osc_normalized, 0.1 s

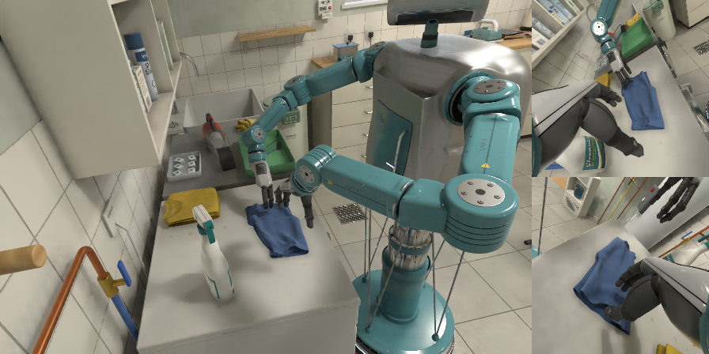R 495 -91 899, 1 0 -100, 3 100 0, 43, tips 15 18 125, 21 75 125, 4 75 125. L 448 151 1021, 0 0 -100, -42 91 0, 91, tips 15 6 124, 21 -99 125, 5 -100 126. Base. Camera 578 795 1555, -8 -84 -53, -98 16 -10

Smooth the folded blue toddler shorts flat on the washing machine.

[0.000, 0.000, 0.000, 0.000, 0.000, 0.000, 0.10, 0.000, 0.000, 0.000, 0.000, 0.000, 0.000, 0.000, 0.000, 0.000, 0.000, 0.000, 0.000, 0.000, 0.000, 0.000, -0.88, 0.000, 0.000, 0.000, 0.000, 0.000, 0.000, 0.000, 0.000, 0.000, 0.000, 0.000, 0.000]
